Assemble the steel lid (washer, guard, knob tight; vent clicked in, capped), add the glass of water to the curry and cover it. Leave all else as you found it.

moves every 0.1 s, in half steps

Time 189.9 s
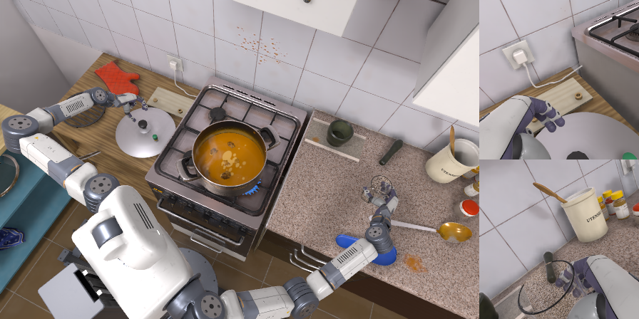C564 R635761352478542588596495527059t517511624i520584625m504586625r487586622l472581609e556761258 L395794451530594483450500414060t515491624i524416625m506415625r490460566l479461559e335714373

R500522500
R498522499
R498520499
Rt501539490i500481498l501497500
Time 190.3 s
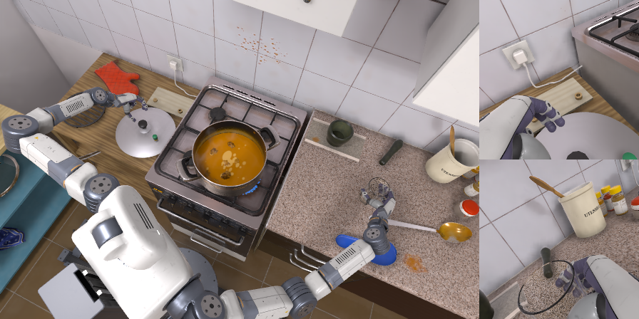C564 R635765352478542588596495527059t517511624i520584625m504586625r487586622l472581609e555763258 L395794451530594483450500414060t515491624i524416625m506415625r490460566l479461559e335714373

R500502500
hold
hold
Rt499526496i500488499m500490499r501497500l500499500 L499516498t500497500i500501500m500501500
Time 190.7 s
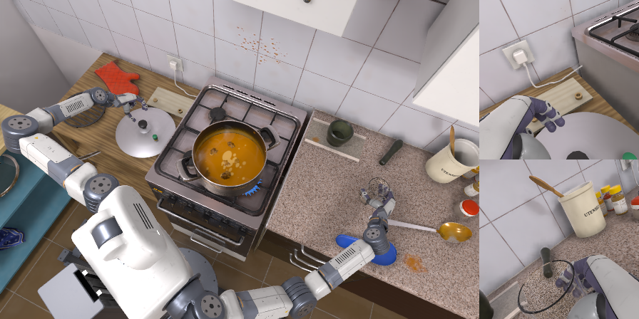C564 R635765352478542588596495527059t518511624i520584625m504586625r487586622l473581609e555763258 L395794451530594483450500414060t515491624i524416625m506415625r490460566l479461559e335714373

Rt500506500i500497500m500498500r500499500l500499500 L498534493t501489500i499505500m500505500r500500499l500500499
Rt500499500i500501500m500501500r500502500l500502500 L496548491500498500500t500494500i500503500m500503500r500499500l500501500
Rt500497500i500503500m500504500r500504500l500503500 L496550491t500502500i500500499m500501500l500500501
Rt499493499i500506500m500507500r500507500l500508500 L500544492500498500500i500498500r500500501
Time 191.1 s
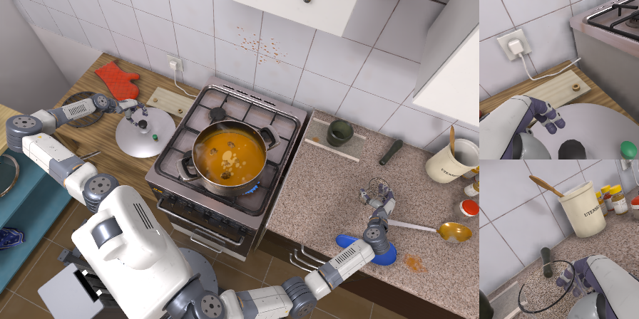C564 R635765352478542588596495527065t518508624i520587625m504589626r487589622l473583609e555763258 L394803450530594483450500413052t515486624i524419625m506418625r490459566l479461560e336716375

R500500500t498480499i501519499m500518500r500518500l500519495 L504536493
Rt498481499i501516499m500517500r500514500l500518494 L505532495
Rt499489499i501507500m500509500r500509499 L505526495
Rt499498500i501502500l499504498 L505516497
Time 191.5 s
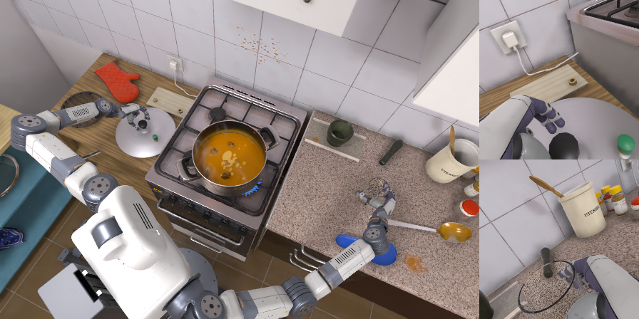C564 R635765352478542588596495527096t516489623i521603625m504605626r487604622l473603603e555763258 L395809448530594483451500413056t515489624i523417625m506418625r490460566l478461560e337718377

hold
hold
Lt500494500i500505500m500505500
hold
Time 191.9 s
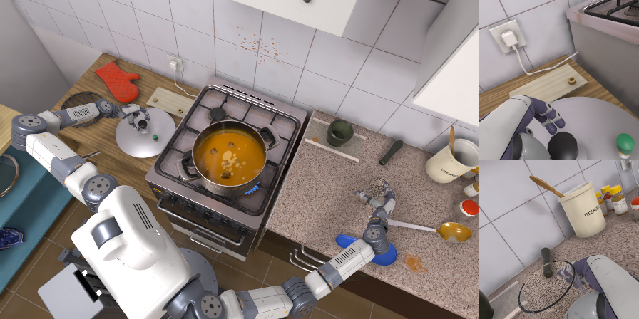C564 R635765352478542588596495527096t515489623i521604625m504605626r487605621l472603603e555763258 L396810448530594483451500413051t515486624i523420625m506421625r490460566l478461560e337718377

Li500505500m500505500
Lt500496500i500505500m500505500
Lt500496500i500505500m500505500
Lt500496500i500505500m500505500
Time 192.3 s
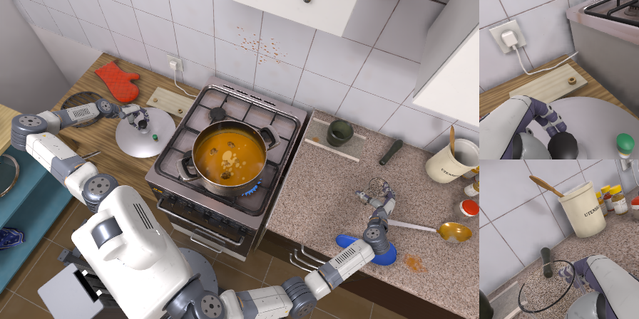C564 R635765352478542588596495527096t515489623i521604625m504605626r487605621l472603603e555763258 L396810448530594483451500413040t515481625i523426625m506427625r490460566l478461560e337718377

Lt500501500i500505500m500505500
Li500505500m500499500
Lt500491499i500503499m500503499r500500499l500500499
Lt502473493i499509497m500510496r500500497l500500497
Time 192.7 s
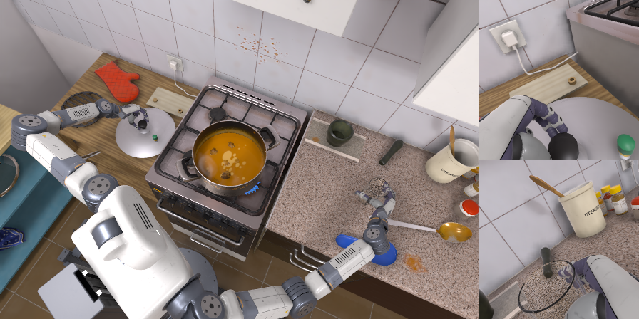C564 R635765352478542588596495527096t515489623i521604625m504605626r487605621l472603603e555763258 L396810448530594483451500413037t515481625i524429625m506428625r490460566l478461559e337718377

Lt503467490i499513496m499514495l501500497
Lt502470491r500500497
Li498515496m500515495r500500497l501499497
Lm500515495r500500497
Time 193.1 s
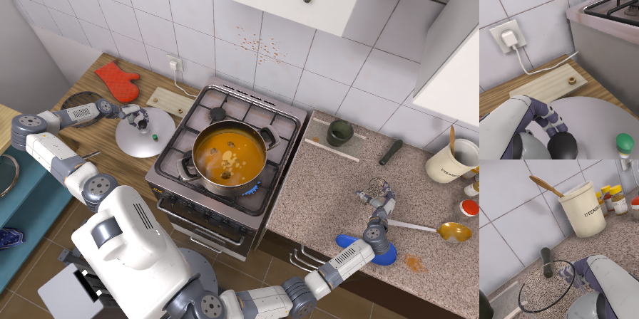C564 R635765352478542588596495527096t515489623i521604625m504605626r487605621l472603603e555763258 L396810448530594483451500413035t515479624i524429625m506429625r490460562l479460555e337718377

R501500496 Lr500500497l500500498
R505498483 Lr500500497l500500498
R510494463
R514492448 Lr500499498l500499498
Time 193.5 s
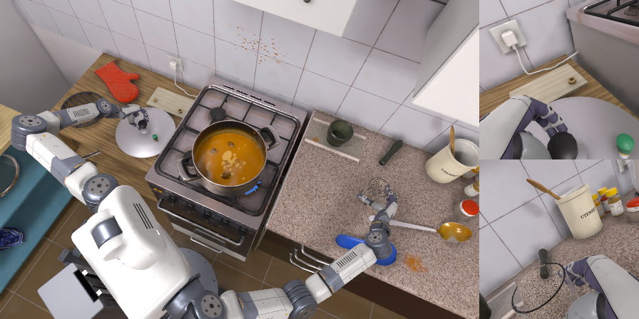C564 R636765349478542588596495527096t515489623i521604625m504605626r487605621l472603603e555763256 L396810448530594483451500413035t515479624i524430625m506429625r490460559l479460553e337718377

R516490440
R516484442e509494459
R516476442 Lr499499498l500499499
R517462438
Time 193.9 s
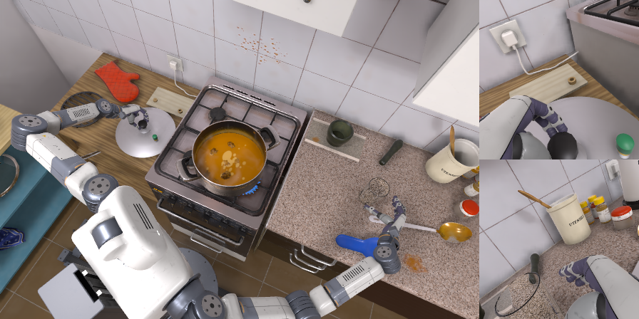C564 R640761335478542588596495527096t515489623i521604625m504605626r487605621l472603603e556762248 L396810448530594483451500413035t515479624i524430625m506429625r490459557l478459552e337718377

R518446432
R518434432 Lr500498499
R515434438
R511444451
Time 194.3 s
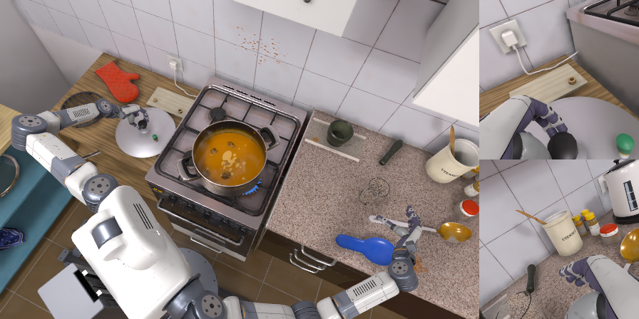C564 R643748322478542588596495527096t515489623i521604625m504605626r487605621l472603603e559758241 L396810448530594483451500413035t515479624i524430625m506429625r490457556l478458551e337718377

R509462467
R504482485
hold
hold
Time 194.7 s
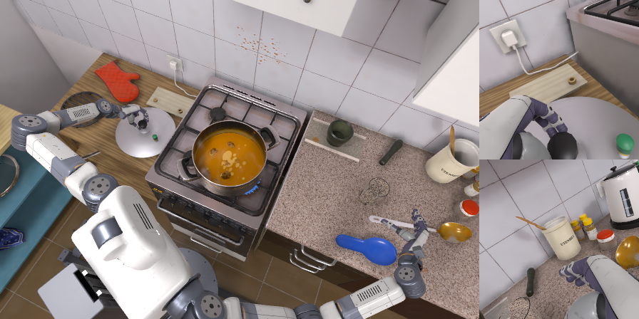C564 R644745319478542588596495527096t515489623i521604625m504605626r487605621l472603603e560755238 L396810448530594483451500413035t515479624i524430625m506429625r490457556l478458551e337718377

hold
hold
hold
R501502502
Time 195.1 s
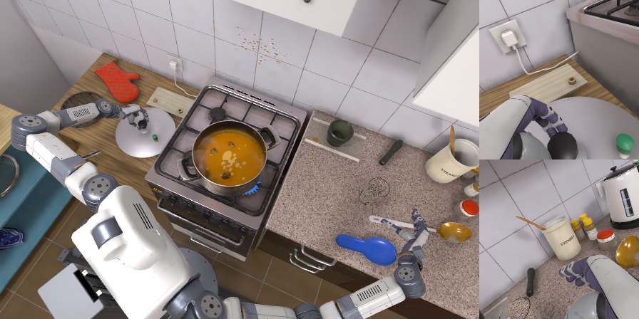C564 R644745319478542588596495527096t515489623i521604625m504605626r487605621l472603603e560755238 L396810448530594483451500413035t515479624i524430625m506429625r490457556l478458551e337718377

hold
hold
hold
L500486500
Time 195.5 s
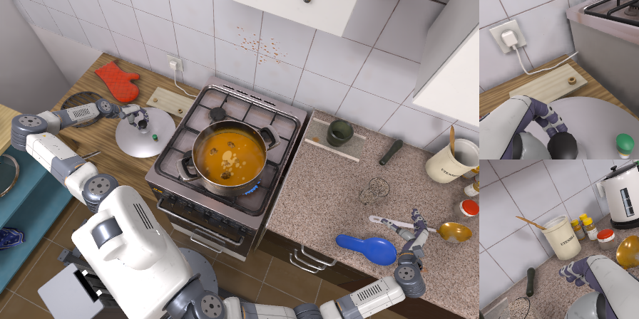C564 R644745319478542588596495527096t515489623i521604625m504605626r487605621l472603603e560755239 L396810448530594483451500413035t515479624i524430625m506429625r490457556l478458551e337718377

R500502500 L500472500
L499458502t503468490i498515496m500516495
L502456501t505464487i498517495m500518493
L501464498t506461484i498519494m499520492
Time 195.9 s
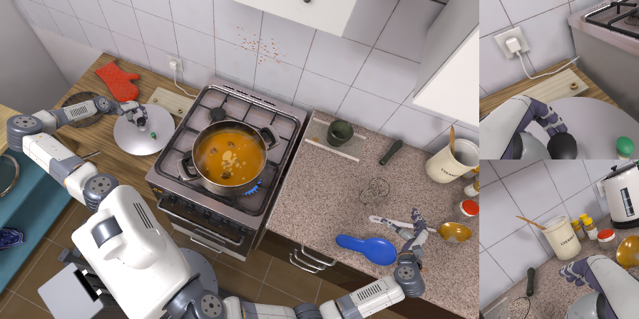C564 R644745319478542588596495527096t515489623i521604625m504605626r487605621l472603603e560755239 L396804449530594483451500413035t514479624i523430625m506428625r490457556l478458551e336716375

R501500498 L500480500t506459484i498520494m499521492
hold
Li498521494
hold
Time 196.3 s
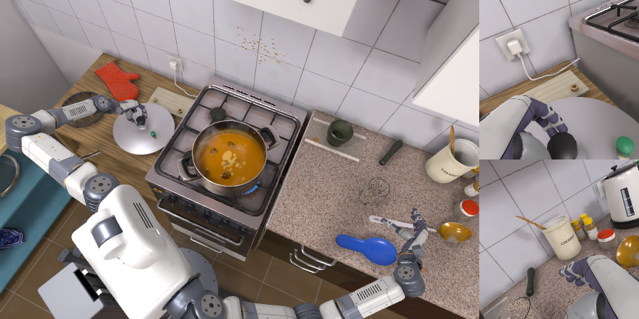C564 R644745320478542588596495527096t515489623i521604625m504605626r487605621l472603603e560755239 L395802449530594483451500413034t514478624i524430625m506429625r490457556l478458551e335715374

hold
L501494498
L501494496
hold
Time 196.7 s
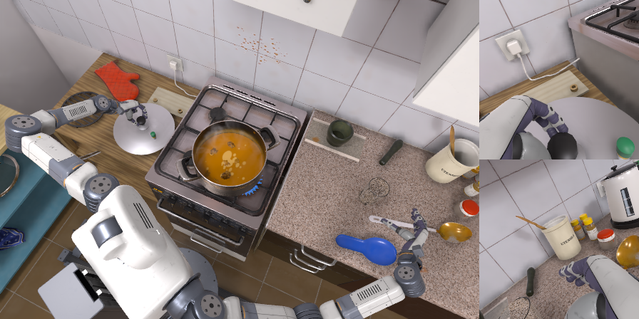C564 R644745319478542588596495527096t515489623i521604625m504605626r487605621l472603603e560755239 L396802448530594483451500413034t514478624i524430625m506429625r490457556l478458551e335715374

hold
hold
L498478499
L498460499t507459483
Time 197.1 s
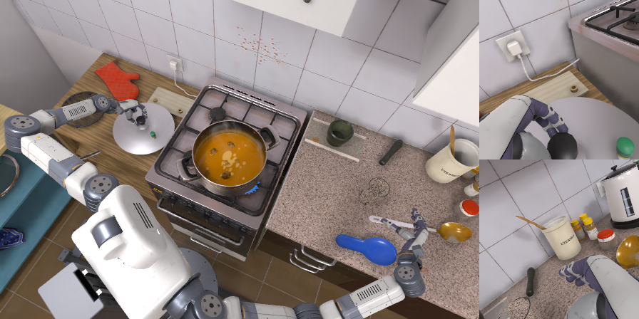C564 R644745319478542588596495527096t515489623i521604625m504605626r487605621l472603603e560755239 L396801448530594483451500413034t514478624i524430625m506429625r490457556l478458551e335715374

L501444498
L501436496
L502420492
L501406490
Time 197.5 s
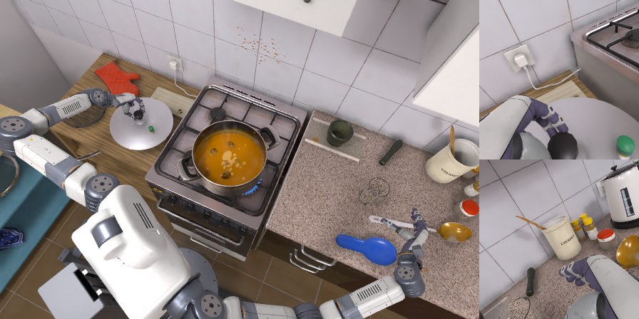C564 R644745319478542588596495527096t515489623i521604625m504605626r487605621l472603603e560755239 L396787448530594483451500413034t515478624i524430625m506429625r490457556l478458551e333711370

L501394488
L504386486
L509386484
L515388483
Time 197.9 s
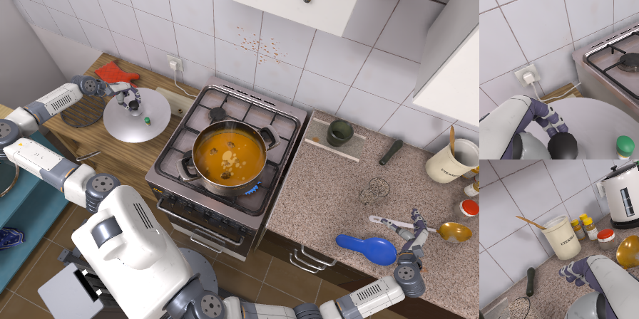C564 R644745319478542588596495527096t515489623i521604625m504605626r487605621l472603603e560755239 L397765445530594483451500413034t515478624i524430625m506429625r490457556l478458551e330705363

L521386483500506500500
L528388481500510500500
L535390478499514498500
L542396474499516498500
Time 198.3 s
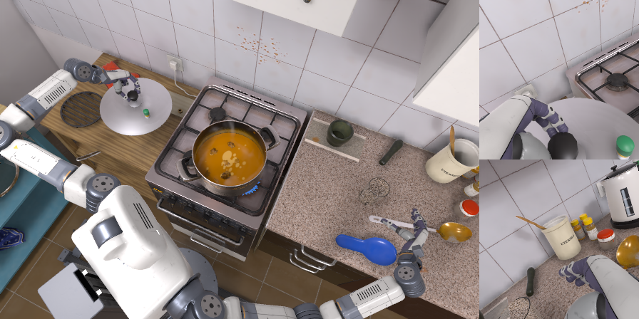C564 R644745319478542588596495527096t515489623i521604625m504605626r487605621l472603603e560755239 L402746441529594482446500416034t516478624i524430626m506429625r490457556l478458551e329703361

L556406469501518498500
L568418462500516500500
L580436455500516500500
L588452451500514500500
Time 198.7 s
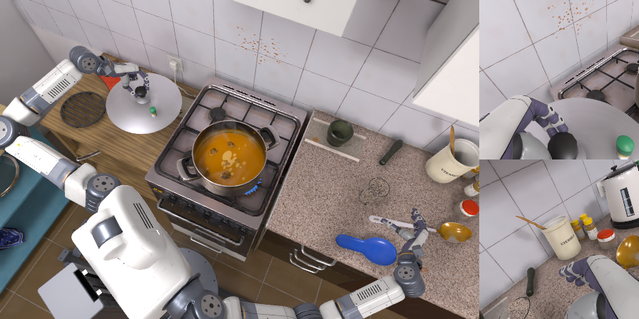C564 R644745319478542588596495527096t515489623i521604625m504605626r487605621l472603603e560755239 L417729432526594478436500424034t516478624i524430626m506429625r490457556l478458551e332703367

L595472447500514500500
L597484445499512498500
L597494445499512498500
L596498445501512498500
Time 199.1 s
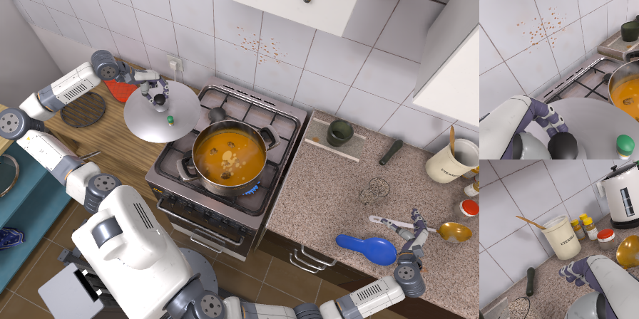C564 R644745319478542588596495527096t515489623i521604625m504605626r487605621l472603603e560755239 L437727421524594476429500429034t516478624i524430626m506429625r490457556l478458551e338706376

L597500445500512500500
L597502445500510500500
L597502447498510499500
L595502447499510498500e591562576
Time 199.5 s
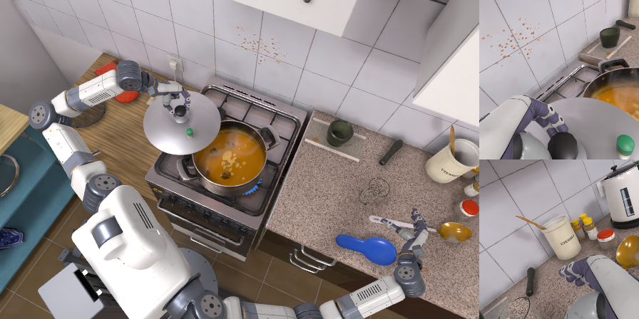C564 R644745319478542588596495527096t515489623i521604625m504605626r487605621l472603603e560755239 L456728410522594474424499435034t516478624i524430626m506429625r490457556l478458551e351717391

L596500445501510498500e602550569
L591498446500510500500
L579498453500510500500
L564500463500508500500
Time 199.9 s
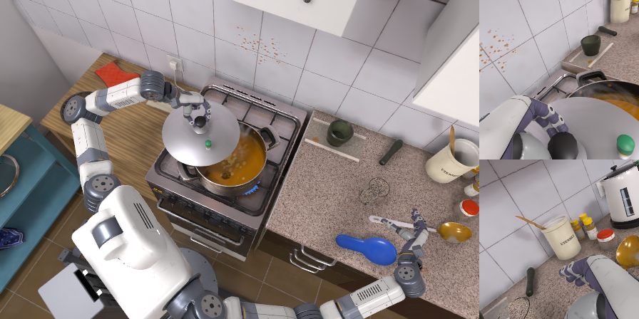C564 R644745319478542588596495527096t515489623i521604625m504605626r487605621l472603603e560755239 L474729400520594472420500440034t516478624i524430626m506429625r490457556l478458551e371727403

L544498475
L527496484501502498500
L510494492501502498500
L501496496i496522493
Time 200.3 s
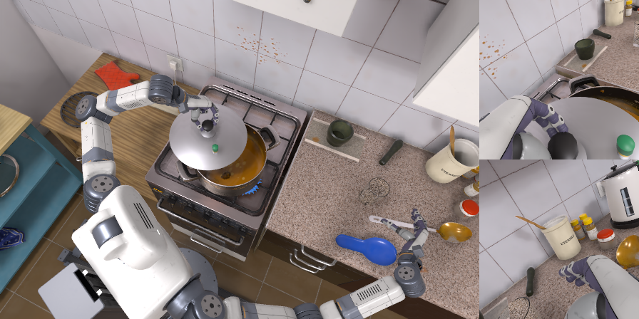C564 R644745319478542588596495527096t515489623i521604625m504605626r487605621l472603603e560755239 L479730397520594472419500442034t516478624i524430626m506429625r490457556l478458551e379729406

hold
hold
hold
hold
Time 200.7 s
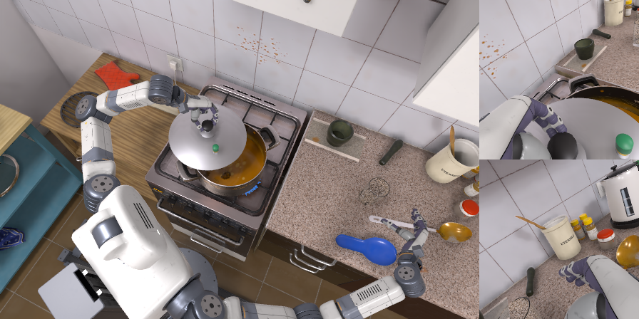C564 R644745319478542588596495527096t515489623i521604625m504605626r487605621l472603603e560755239 L479730397520594472419500442034t516478624i522429626m506429625r490457556l478458551e379729406

hold
hold
L498496501
hold
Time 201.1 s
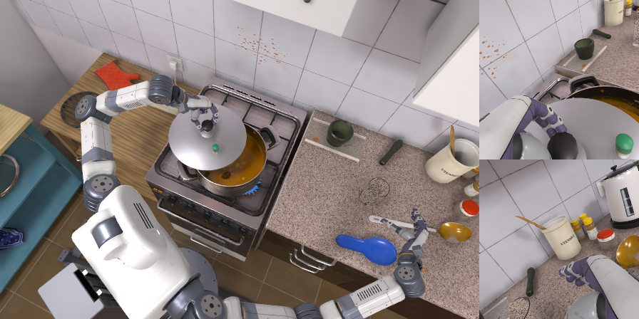C564 R644745319478542588596495527096t515489623i521604625m504605626r487605621l472603603e560755239 L479730398520594472419500442034t516478624i522429626m506429625r490457556l478458551e379729406

hold
hold
hold
hold
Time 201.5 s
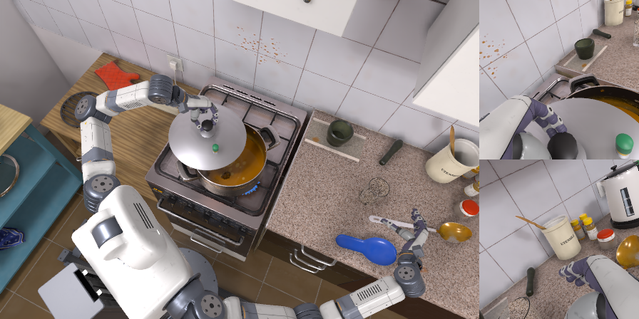C564 R644745319478542588596495527096t515489623i521604625m504605626r487605621l472603603e560755239 L479730398520594472419500442034t516478624i522429626m506429625r490457556l478458551e379729406

Lt504460484i499522493
L505494495
L518496488
L533496478
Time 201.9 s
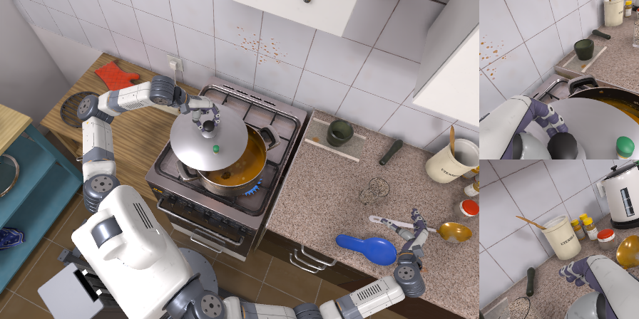C564 R644745319478542588596495527096t515489623i521604625m504605626r487605621l472603603e560755239 L481730396520594472419500442034t515478624i524430626m506429625r490457556l478458551e380729407

L548498469498500499500
L557498466499500498500
L559498464499500498500
L555498465499500498500
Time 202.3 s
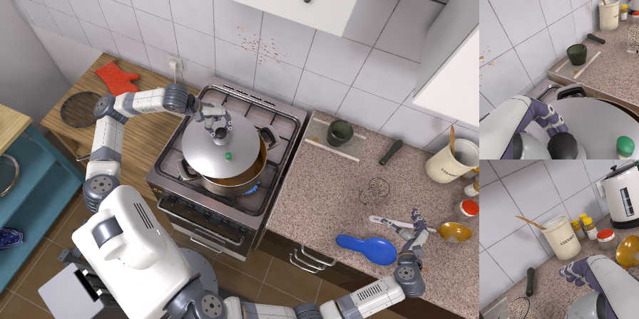C564 R644745319478542588596495527096t515489623i521604625m504605626r487605621l472603603e560755239 L493730389521593471419500442034t515478624i524430626m506429625r490457556l478458551e393731409

L547500471499500498500
L535506478499500498500
L523516485
L510520492
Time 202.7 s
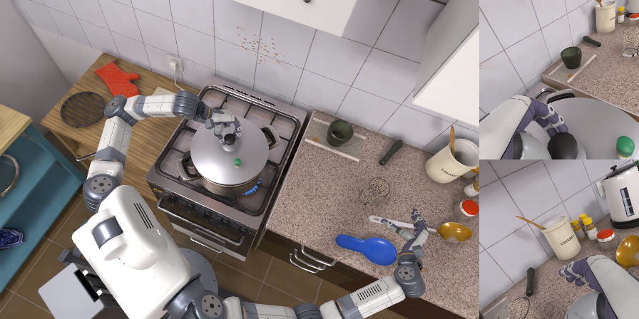C564 R644745319478542588596495527096t515489623i521604625m504605626r487605621l472603603e560755239 L499733385522593471419501442034t515478624i524430626m506429625r490457556l478458551e402733410

L501520496
L498516499
L498512499
L500510500
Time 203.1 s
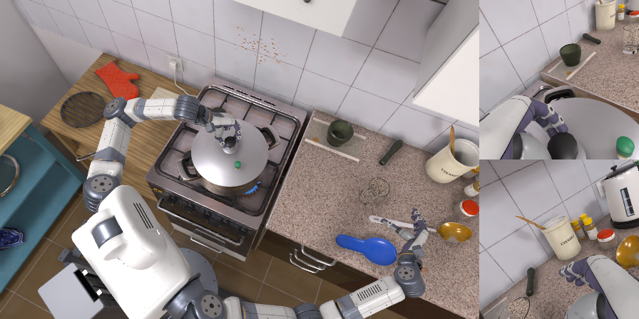C564 R644745319478542588596495527096t515489623i521604625m504605626r487605621l472603603e560755239 L500737385522593471419501442034t515478624i524430626m506429625r490457556l478458551e401735409

L499508498
L498506499
hold
hold
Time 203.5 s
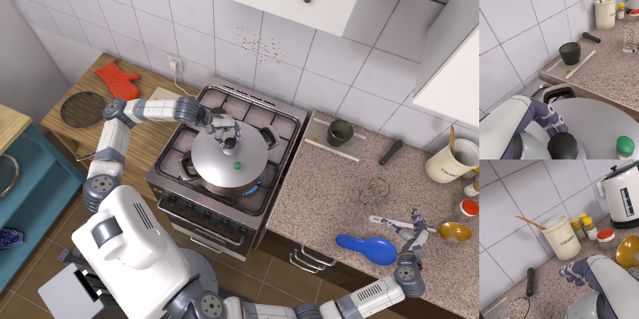C564 R644745319478542588596495527096t515489623i521604625m504605626r487605621l472603603e560755239 L499739385522593471419501442034t515478624i524430626m506429625r490457556l478458551e400736409

hold
L501502498t505467489i497517495m500517494
Lt502487497i499507498m500507498
Lt500501500i500499500m500499500
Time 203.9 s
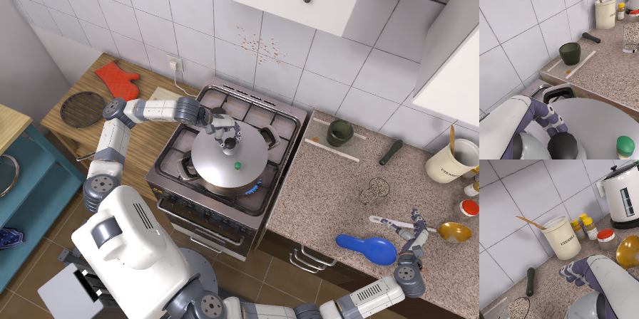C564 R644745319478542588596495527096t515489623i521604625m504605626r487605621l472603603e560755239 L499739385522593471419501442036t515479624i524429626m507428625r490457556l478458551e400736409

L500500500t500503500i500497500m500497500
Lt500504500i500495500m500495500
Lt500514500i500485500m500485500r500501502l500500502
Li500488500m500488500r500502506l500500503
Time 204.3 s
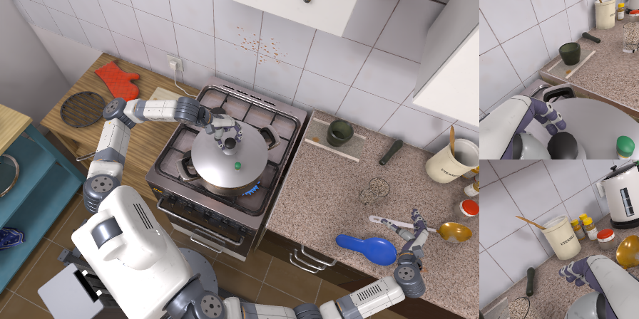C564 R644745319478542588596495527096t515489623i521604625m504605626r487605621l472603603e560755239 L499739385522593471419501442056t515489625i524418626m506417626r490458557l478458552e400736409

Lt500507500m500493500r500501504l500501503
Lr500503504l501502505
Lt500499500m500501500r500502504l501502504
Lt500499500
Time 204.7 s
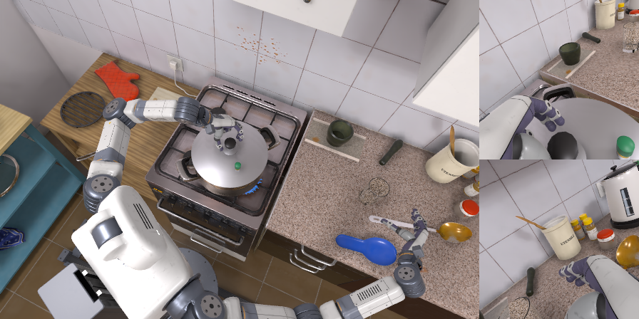C564 R644745319478542588596495527096t515489623i521604625m504605626r487605621l472603603e560755239 L499739385522593471419501442063t515492624i524414626m507414626r490461563l479461558e400736409

Lr500500502l500500502
Lr500500502
Ll500500501
Lr500499501
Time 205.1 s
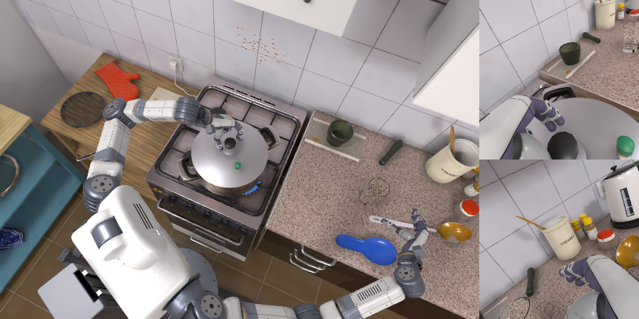C564 R644745319478542588596495527096t515489623i521604625m504605626r487605621l472603603e560755239 L499739385522593471419501442063t515492624i524414626m506415626r490461565l478460559e400736409

L497488503r500499501
L494474507
L494462509
L492460508
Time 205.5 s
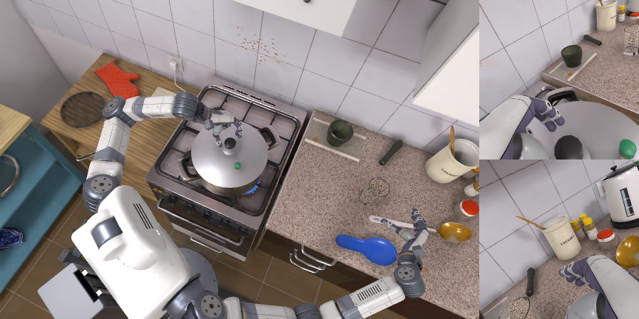C564 R644745319478542588596495527096t515489623i521604625m504605626r487605621l472603603e560755239 L498734386522593471419501442063t515492624i524414626m506415626r490460566l478461559e400734409

L492458508
L491456510
L490444514
L487430519
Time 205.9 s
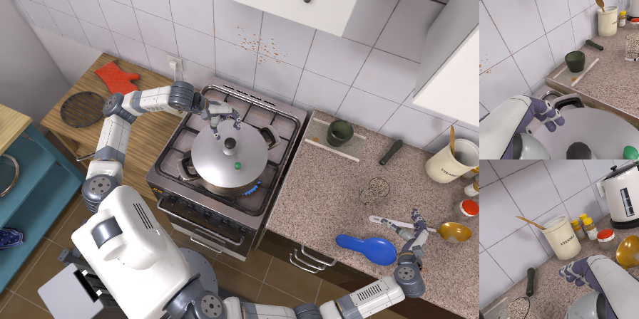C564 R644745319478542588596495527096t515489623i521604625m504605626r487605621l472603603e560755239 L496723389522593470419501442063t515492624i524414626m506415626r490460566l478461559e401729410

L486422521e509454505
L484422521
L487436517
L491456510
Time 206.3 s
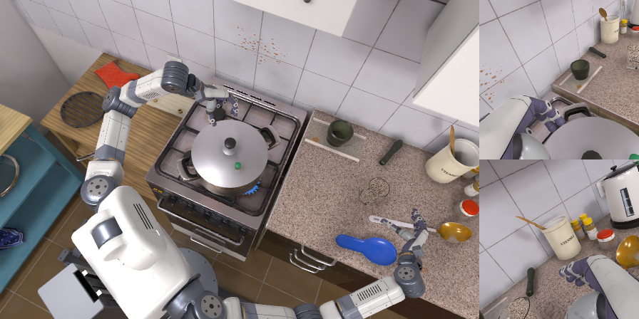C564 R644745319478542588596495527096t515489623i521604625m504605626r487605621l472603603e560755239 L494709393522593470419501442063t515492624i524414626m506415626r490460566l478461559e403721411

L497478505
hold
hold
hold
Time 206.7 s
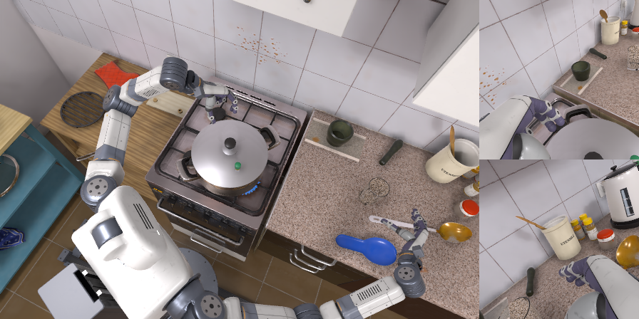C564 R644745319478542588596495527096t515489623i521604625m504605626r487605621l472603603e560755239 L493707393522593471419501442063t515492624i524414626m506415626r490460566l478461559e404720411

hold
hold
L501502502
hold
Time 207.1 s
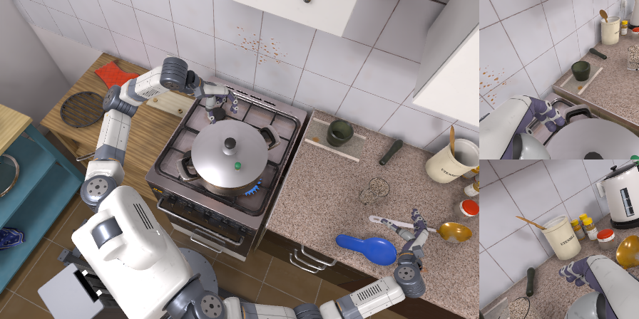C564 R644745319478542588596495527096t515489623i521604625m504605626r487605621l472603603e560755239 L493707393522593471419501442063t515492624i524414626m506415626r490460566l478461559e404720411

hold
hold
hold
hold
